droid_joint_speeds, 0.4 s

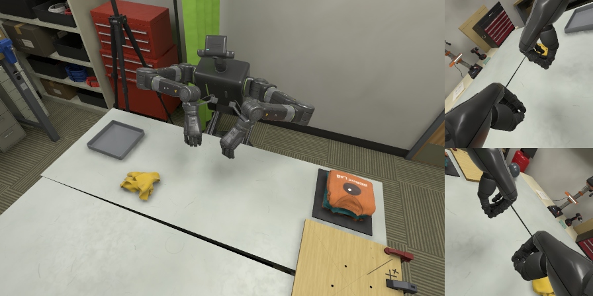R joints 129 13 -88 85 86 -73 48, 580 63 192, -3 0 -100, 88 47 -3, 0, tips 13 43 122, 22 50 126, 4 50 125, -13 51 122, -28 52 109. L joints 123 53 -80 97 94 -77 15, 583 209 192, -4 0 -100, -85 53 4, 0, tips 14 -44 123, 22 -52 126, 4 -49 125, -13 -51 121, -27 -53 110. Torso joints 104. Base. Camera 1310 424 1026, -65 -22 -73, -34 94 2

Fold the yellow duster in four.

[0.00, 0.01, 0.00, 0.00, 0.00, 0.00, 0.00, 1.00, 0.000, 0.000, 0.000, 0.000, 0.000, 0.000, -0.003, 0.002, 0.001, 0.000, 0.000, 0.000, 0.000, 0.000, 0.000, 0.00, -0.01, 0.00, 0.00, 0.00, 0.00, 0.00, 1.00, 0.000, 0.000, 0.000, 0.000, 0.000, 0.000, 0.000, 0.000, 0.000, 0.000, 0.000, 0.000, 0.000, 0.000, 0.000, 0.000, 0.003, -0.031, 0.000]
